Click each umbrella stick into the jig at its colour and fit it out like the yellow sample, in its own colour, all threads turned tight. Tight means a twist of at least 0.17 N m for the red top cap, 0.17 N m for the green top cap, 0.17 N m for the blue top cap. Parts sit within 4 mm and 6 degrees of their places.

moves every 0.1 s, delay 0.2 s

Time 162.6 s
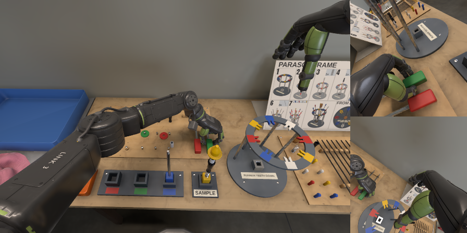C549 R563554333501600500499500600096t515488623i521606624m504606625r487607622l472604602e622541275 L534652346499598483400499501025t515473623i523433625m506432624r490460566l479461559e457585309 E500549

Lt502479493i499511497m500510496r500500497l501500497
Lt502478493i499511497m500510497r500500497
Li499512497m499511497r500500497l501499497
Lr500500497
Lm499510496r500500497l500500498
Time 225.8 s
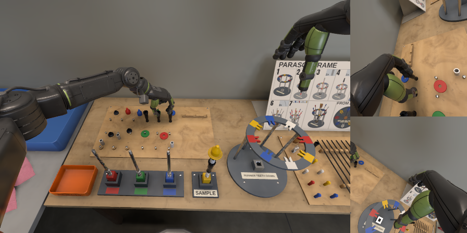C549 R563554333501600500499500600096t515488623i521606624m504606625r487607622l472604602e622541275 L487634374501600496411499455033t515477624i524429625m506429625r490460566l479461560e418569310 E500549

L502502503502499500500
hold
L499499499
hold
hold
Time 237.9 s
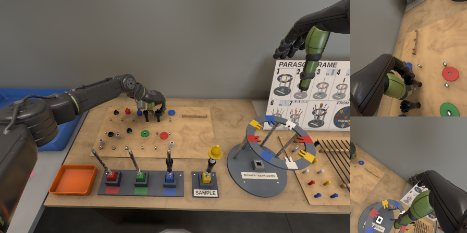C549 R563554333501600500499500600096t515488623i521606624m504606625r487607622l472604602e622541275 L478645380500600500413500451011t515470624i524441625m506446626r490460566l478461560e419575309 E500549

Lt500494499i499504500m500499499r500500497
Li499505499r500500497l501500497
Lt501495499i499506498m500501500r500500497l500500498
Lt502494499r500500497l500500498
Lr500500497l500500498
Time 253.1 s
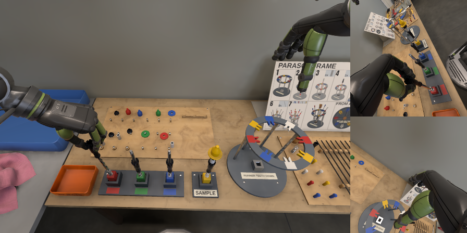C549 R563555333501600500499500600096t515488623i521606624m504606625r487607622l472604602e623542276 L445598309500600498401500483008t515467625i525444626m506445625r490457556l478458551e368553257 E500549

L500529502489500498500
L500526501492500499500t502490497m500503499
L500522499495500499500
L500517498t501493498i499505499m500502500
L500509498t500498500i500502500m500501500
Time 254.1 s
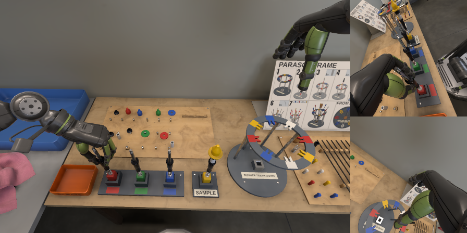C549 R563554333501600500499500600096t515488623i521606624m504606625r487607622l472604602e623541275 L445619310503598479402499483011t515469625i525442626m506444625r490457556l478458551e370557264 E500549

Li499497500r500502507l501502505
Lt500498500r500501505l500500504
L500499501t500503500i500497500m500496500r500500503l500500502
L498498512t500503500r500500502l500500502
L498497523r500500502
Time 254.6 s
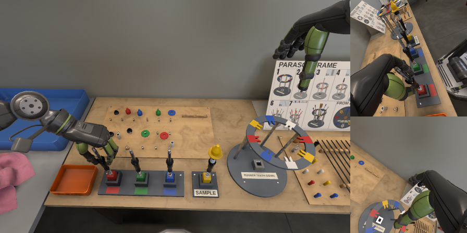C549 R563554333501600500499500600096t515488623i521606624m504606625r487607622l472604602e623541275 L445619310503598479401500484021t515472624i524435625m506436625r490459563l478460556e370557264 E500549

L505500526501502500500
L514505524503504500500l501500501
L527511522504506501500r500501501l501500501e518502533
L537516522504507501500e526504541
L542519522504507501500l500500501e530507541
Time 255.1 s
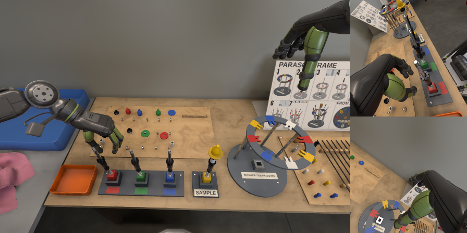C549 R563554333501600500499500600096t515488623i521606624m504606625r487607622l472604602e623541275 L447619320503598481401500487027t515475624i524432625m506432625r490459565l478460558e375558273 E500549

L543520520505507500500e532512537
L544520519506508500500e534512534
L543521518506508500500e536514531
L543520518507509499500e537513528
L542520519507509499500
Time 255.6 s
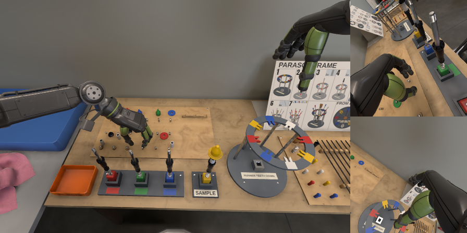C549 R563554333501600500499500600096t515488623i521606624m504606625r487607622l472604602e623541275 L468630333499599488400499500028t515475624i524432625m506432625r490460566l478461559e391563294 E500549

L541520519506508499500
L538519518505507499500
L529517513503505499500
L517513508502503500500
L507507503
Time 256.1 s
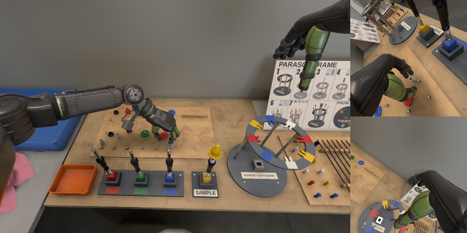C549 R563554333501600500499500600096t515488623i521606624m504606625r487607622l472604602e622541275 L491641344499600498401499516028t515475624i524432625m506432625r490460566l478461559e412571307 E500549

hold
L499499499
hold
hold
hold
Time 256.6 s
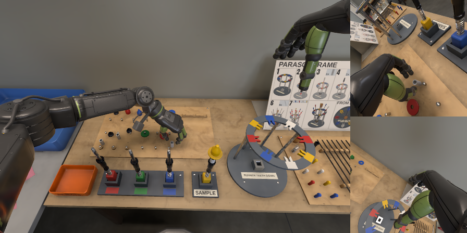C549 R563554333501600500499500600096t515488623i521606624m504606625r487607622l472604602e622541275 L496645346499600500402499519028t515475624i524432625m506432625r490460566l478461559e418574309 E500549

hold
L498499500
hold
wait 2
L499501497500500499500
L499504496t500499500i500501500m500501500
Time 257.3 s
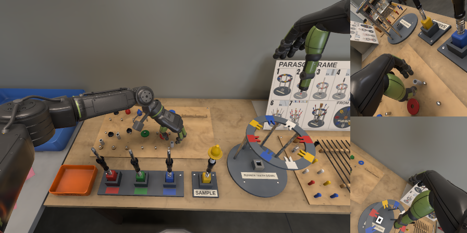C549 R563554333501600500499500600096t515488623i521606624m504606625r487607622l472604602e622541275 L495645346499600500402499519028t515475624i524432625m506432625r490460566l478461559e418574309 E500549

L499507497t500495499i500503499m500502499r500500499
L499510499t500497500i500503500m500503500r500499500e504503500
L499511499t500496500i500502500m500502500
L499510499t500497500i500503500m500503500
L500507499t500496500i500505500m500505500
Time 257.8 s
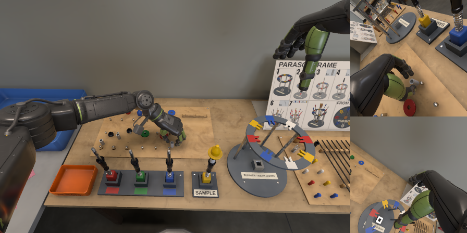C549 R563554333501600500499500600096t515488623i521606624m504606625r487607622l472604602e622541275 L495650346500600500402500519022t515471624i524434625m506434625r490460566l478460559e418576308 E500549

Lt500496500
L499500499t500496500i500504500m500504500
L499499499500499500500t500496500i500505500m500505500
L499499499t500496500i500505500
L499499499500501500500t500501500i499500500m500505500
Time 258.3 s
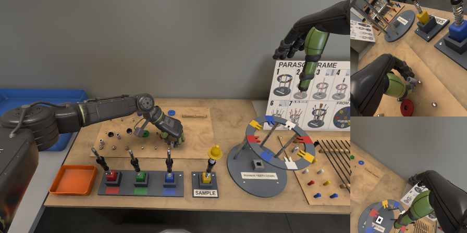C549 R563554333501600500499500600096t515488623i521606624m504606625r487607622l472604602e622541275 L495653346500600500402500519011t515466624i524440625m506440625r490459566l478460559e419578308 E500549

Li499499500m500505500
Lt500498499i500502499m500500499
Lt501491498i500505499m500500499r500500499
Lt501488497i499507498m500502498r500500497l500500498
L499496499t501493498i499505498m500502499l501500497
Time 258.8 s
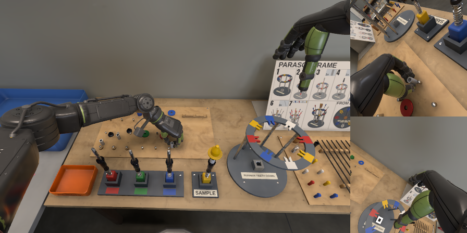C549 R563554333501600500499500600096t515488623i521606624m504606625r487607622l472604602e622541275 L495653346499600500402500519008t515466624i524441626m506445625r490459566l478460559e420578308 E500549

L499483497500499500500t501496499i499506498m500501500r500500497
L499467495501497500500t502495499i499507498r500500497l501499498
L498456489501495499500t502493498r500500497l500500498e481471500
L497451482500493499500r500500497l500500498
L497451477500490500500t503492498i498507498m500501499r500500497l500500498
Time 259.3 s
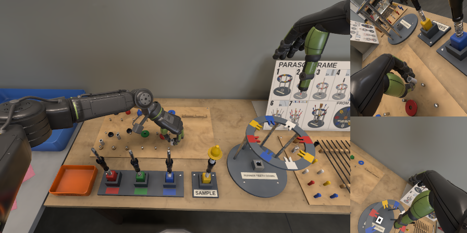C549 R563554333501600500499500600096t515488623i521606624m504606625r487607622l472604602e622541275 L495643344500600501401500516005t514464624i525442626m506446624r490459562l479460556e417574308 E500549

L498452474501489500500t503491497i498508497m499502499l500499498
Re500500500 L500452474501489500500t503490497r500499498l500499498e482463492
L501451475500489500500i498509497r500499498l500499498e487461492
L501452476499490500500t503490497l500499498e491466492
L501453476498492500500r500499499e492469491
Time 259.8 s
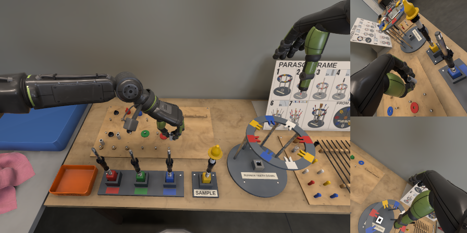C549 R563554333501600500499500600096t515488623i521606624m504606625r487607622l472604602e623541275 L495617332500600502400500498003t514463624i525442626m506447624r490459558l478459553e405555305 E500549

L500456471498494500500e493472490
L500461466499496499500e492474488
L499474465499497500500i497510496r499499499
L499486468499498500500
L499494480
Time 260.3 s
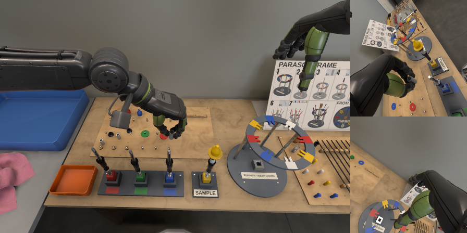C549 R563554333501600500499500600096t515488623i521606624m504606625r487607622l472604602e622540275 L496595317501600501401501486003t514463624i525441626m506447624r490458557l478458551e399537299 E500549

Lt503492497i498509497m501499500
Lt503493498m501499501
Lm500498501
Lt503493498i499509497
L499500496
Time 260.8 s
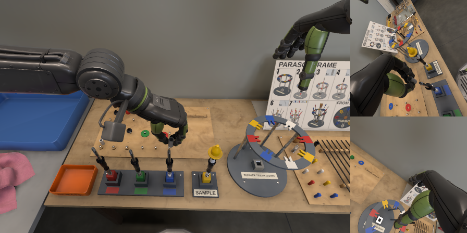C549 R563554333501600500499500600096t515488623i521606624m504606625r487607622l472604602e622541275 L496592311501600500401501484004t515463624i523441626m506447624r490457556l478458551e398534297 E500549

L498500494t503495499i499507498m500501500
L497500494t503496499i499506498m501500500r500500502l501501501
L497500494499500500500l501501502
L497501495r500501502
L498503496
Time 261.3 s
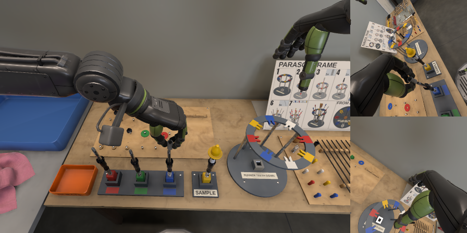C549 R563554333501600500499500600096t515488623i521606624m504606625r487607622l472604602e622540275 L495593309501600500401501484005t515464624i524442626m506446624r490458557l478459552e397534297 E500549

L499505498
L499505499
L499505499
L499504499
L499502499
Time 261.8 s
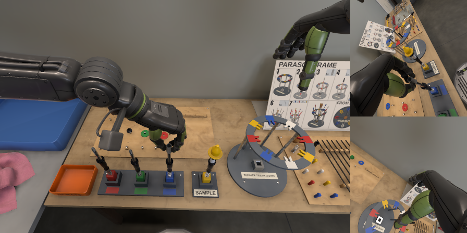C549 R563554333501600500499500600096t515488623i521606624m504606625r487607622l472604602e622541275 L495595308500600499401500484006t515465624i524442626m507446625r490458558l479459553e397535297 E500549

hold
hold
L499509500
L498520501
L498525500e502509504
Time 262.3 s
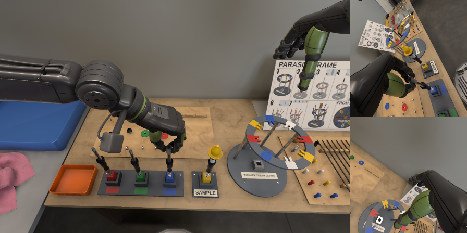C549 R563554333501600500499500600096t515488623i521606624m504606625r487607622l472604602e622541275 L495597308500600499401500484006t515465624i524442626m507446625r490458558l479459553e397536297 E500549

L498524500
L499519499
L499513499t502496499i499504499r500500501l500500501
L499506499501499500500t501499500i500501500r500500501
Lt500501500i500499500m500499500r500500499l500500499
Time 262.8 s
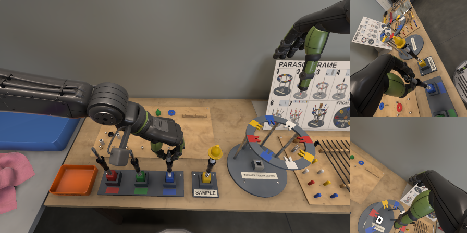C549 R563554333501600500499500600096t515488623i521606624m504606625r487607622l472604602e622540275 L494609309500600499401500484006t516465624i524442626m507445625r490458559l478459553e397541299 E500549

Lt500503500i500497500m500496500r500500499l500500499
L499500499500501500500t500505500i500495500m500494500
Lt500505500i499495500m500493501r500501503l501501502
Lt500502500r500501505l501502503
Li499499500r500500504l501501505
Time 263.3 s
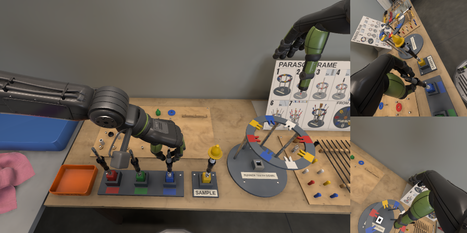C549 R563554333501600500499500600096t515488623i521606624m504606625r487607622l472604602e622541275 L494610309500600499401500484014t515469625i525438626m507441624r490458558l478459553e398542299 E500549

Lm500499500r500499503
L499498501t500505500i500496500m500494500r500500502l500500503
L498497511i500496499r500501503
L494497524r500500501
L487501533500499500500r500500501
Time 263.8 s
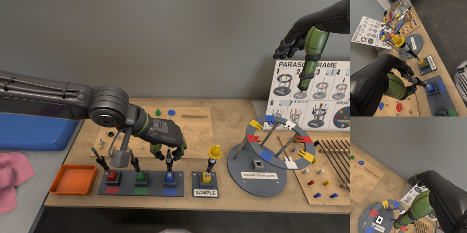C549 R563554333501600500499500600096t515488623i521606624m504606625r487607622l472604602e622541275 L494610310500600500401500485023t515472625i524434626m507434625r490459564l478461558e398542299 E500549

L479506536500498500500
L471512534500497500500
L465517531500496500500e485513489
L463520527500495500500e485512488
L463522525500494500500
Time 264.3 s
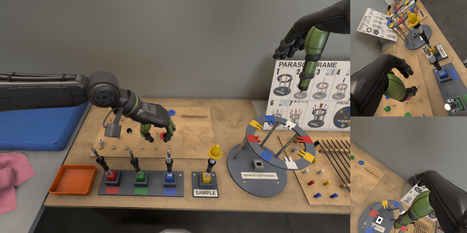C549 R563554333501600500499500600096t515488623i521606624m504606625r487607622l472604602e622541275 L484613327500600499402500481028t515475625i524432625m507432625r490459566l478461559e394547297 E500549

L464523524500493500500
L464523525500493500500
L463523525501495500500
L462524523501497501500
L463525521501498501500e498514497
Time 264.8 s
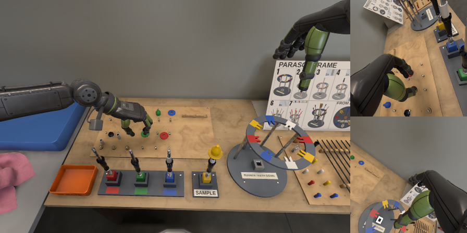C549 R563554333501600500499500600096t515488623i521606624m504606625r487607622l472604602e623541275 L464626341501600498405500470028t515475625i524432625m507432625r490459566l478461559e387555291 E500549

L462525520500498500500e498514496
L463525519e501516499
L465524517
L474520512
L483516507
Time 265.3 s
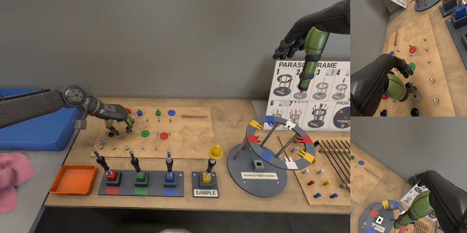C549 R563554333501600500499500600096t515488623i521606624m504606625r487607622l472604602e623541275 L444640352500600498406500467028t515475625i524432625m507432625r490459566l478461559e385564288 E500549

L492508503
L498502500
hold
hold
hold
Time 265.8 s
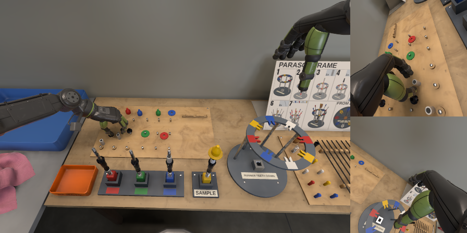C549 R563554333501600500499500600096t515488623i521606624m504606625r487607622l472604602e623541275 L437646355500600499406500467028t515475625i524432625m507432625r490459566l478461559e386569288 E500549

hold
L501498499
hold
L501499499
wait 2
L499505499501500500500t500496500i500504500m500504500
L499511499t500495499i500501500m499502499
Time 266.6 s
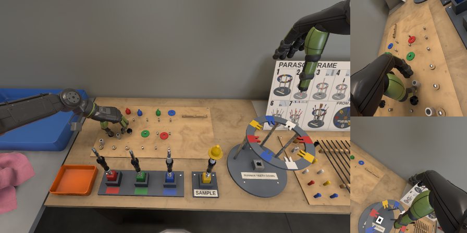C549 R563554333501600500499500600096t515488623i521606624m504606625r487607622l472604602e623541275 L438646355500600499406500467028t515475625i524432625m507432625r490459566l478461559e386569288 E500549

L499513499t500497500i500503500m500503500
L500511499t500496499i500501500m500502499
L499508499t500497500i500503500m500504500
L499503499t500497500i500504500m500504500
L500500499501499500500t499498501m500504501
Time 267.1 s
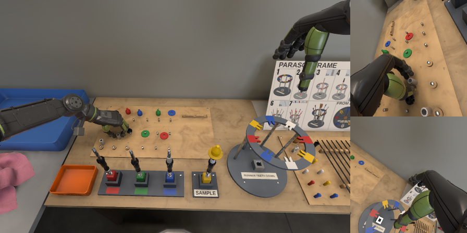C549 R563554333501600500499500600096t515488623i521606624m504606625r487607622l472604602e623541275 L438652355500600500405500467019t515470624i524435625m507436625r490459566l478461559e387572288 E500549

Lt499497500i500504500m500504500
Lt500496500i500504500m500505500
L500499499500501500500t500495500i500504500m500505500
Li500504500m500505500
Lt500501500i500499500m500505500
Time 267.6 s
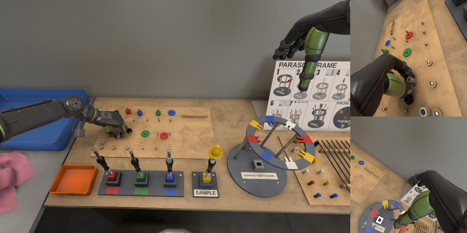C549 R563554333501600500499500600096t515488623i521606624m504606625r487607622l472604602e623541275 L437652355500600500406500467009t515466624i524441625m506442625r490459566l478461559e387572288 E500549

Lt500497499i500501499m500501499
Lt501492498i499503499m500501499
Lt501489497i499505499m499502498r500500497l501499498
Lt501491498i499506499
L500494498i499507498m500503499r500500497l501499497
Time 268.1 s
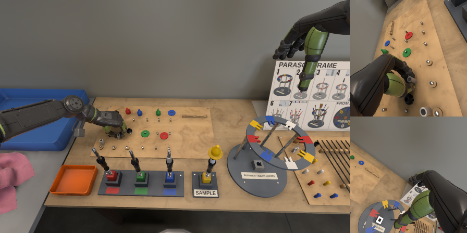C549 R563554333501600500499500600096t515488623i521606624m504606625r487607622l472604602e623541275 L437652355500600500405500467005t515463624i524440626m506446625r490459566l478461559e387572288 E500549

L501486497500501500500i498508497r500500497
L504477493500503500500l500500498e495485499
L510468486500505500500t502492497r500500497l500500498
L514463480500507500500t502491497i499507498l500500498
L517460477499509500500r500499497l500499498
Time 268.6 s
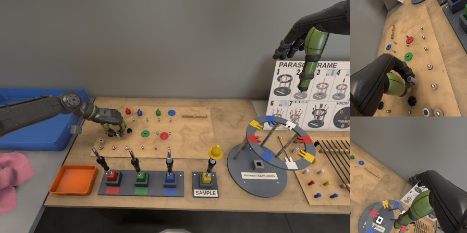C549 R563554333501600500499500600096t515488623i521606624m504606625r487607622l472604602e623541275 L439646353500600500405500470003t514463625i524441626m506448624r490459561l479460555e386569288 E500549

L518459476499510500500l500499498
L518459476499510500500t502490496i498508497r500499498l500499498
L518459476499510500500t502489496r500499498l500499498e496481497
L517458477500508500500i498509497m500502499
L517459476500506500500r499499499
